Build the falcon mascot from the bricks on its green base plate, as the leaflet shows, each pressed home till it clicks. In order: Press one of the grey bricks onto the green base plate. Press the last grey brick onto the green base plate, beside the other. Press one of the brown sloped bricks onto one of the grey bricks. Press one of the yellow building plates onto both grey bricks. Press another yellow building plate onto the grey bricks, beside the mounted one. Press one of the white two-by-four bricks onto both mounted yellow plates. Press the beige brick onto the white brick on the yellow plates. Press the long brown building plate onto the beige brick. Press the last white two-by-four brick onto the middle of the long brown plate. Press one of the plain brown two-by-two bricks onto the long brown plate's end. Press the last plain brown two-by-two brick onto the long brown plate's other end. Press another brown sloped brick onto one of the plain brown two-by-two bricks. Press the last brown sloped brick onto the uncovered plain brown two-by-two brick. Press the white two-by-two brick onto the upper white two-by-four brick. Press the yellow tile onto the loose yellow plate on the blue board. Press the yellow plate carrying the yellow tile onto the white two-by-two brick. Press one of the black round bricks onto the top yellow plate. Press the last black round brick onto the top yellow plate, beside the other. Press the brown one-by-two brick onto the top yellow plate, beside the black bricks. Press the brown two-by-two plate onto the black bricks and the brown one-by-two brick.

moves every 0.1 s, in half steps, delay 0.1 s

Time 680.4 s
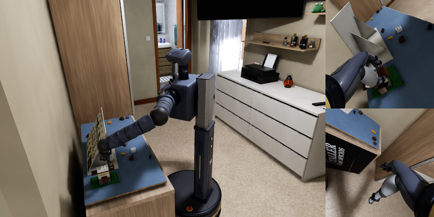C523 R499682745500600500400500498096t515488623i521606624m504606625r487607622l472604602e598659747 L418696517501600500535500406025t515475624i524435625m506435625r490458556l478459551e493616503

L500494500
L500494500
hold
hold
hold
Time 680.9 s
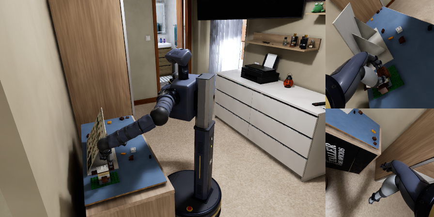C523 R499682745500600500400500498096t515488623i521606624m504606625r487607622l472604602e598659747 L418695517501600500535500406025t515475624i524435625m506435625r490458556l478459551e494616503

L501500498501500498500
L501500498501498498500
L500502500
L500504500
L500506500
L498506499
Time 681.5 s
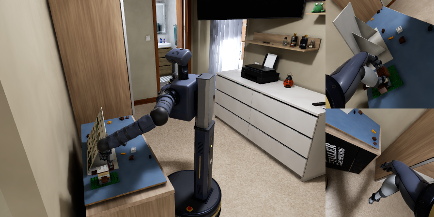C523 R499682745500600500400500498096t515488623i521606624m504606625r487607622l472604602e598659747 L418696517502600501536500407025t515475624i524435625m506435625r490458556l478459551e493616503

L497504500
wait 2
L500502497
L501502498
L503502500
L503502502
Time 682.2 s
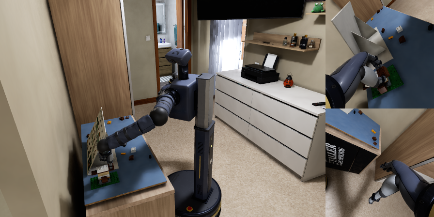C523 R499682745500600500400500498096t515488623i521606624m504606625r487607622l472604602e598659747 L418696516502600501536500407025t515475624i524435625m506435625r490458556l478459551e493616503

L500502503
L499506502
L498508499
hold
hold
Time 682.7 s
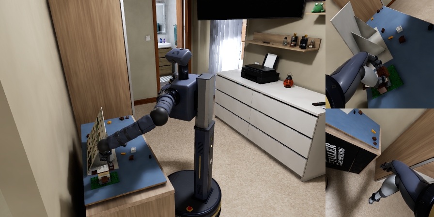C523 R499682745500600500400500498096t515488623i521606624m504606625r487607622l472604602e598659747 L418696517501600501536500407025t515475624i524435625m506435625r490458556l478459551e493616503

L498502499
L498496499
L500492500
L500490500
hold
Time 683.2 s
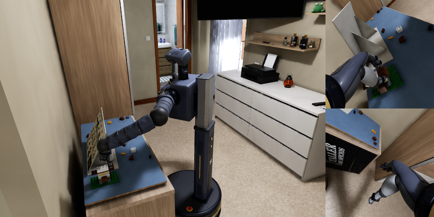C523 R498682745500600500400500498096t515488623i521606624m504606625r487607622l472604602e598659747 L418696516502600501536500407025t515475624i524435625m506434625r490458556l478459551e493616503

hold
hold
L500504500
L500508500
L500512500
